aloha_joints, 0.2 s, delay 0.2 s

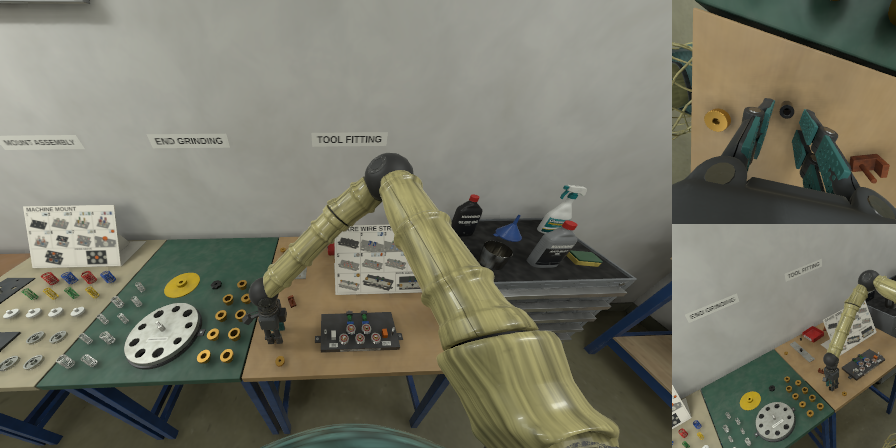R joints 103 11 45 108 -89 -46 16, 604 53 913, -1 0 -100, 97 -26 -1, 36. Torso joints 833. Base. Head -17 36. Camera 135 -27 1698, 78 -24 -58, -29 -96 0
[1.805, 0.192, 0.792, 1.889, -1.547, -0.809, 0.286, 0.32, 0.833, 0.000, 0.000, 0.000, -0.299, 0.621]

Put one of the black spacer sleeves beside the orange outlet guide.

[1.795, 0.183, 0.783, 1.881, -1.557, -0.799, 0.293, 0.32, 0.833, 0.000, 0.000, 0.000, -0.296, 0.621]
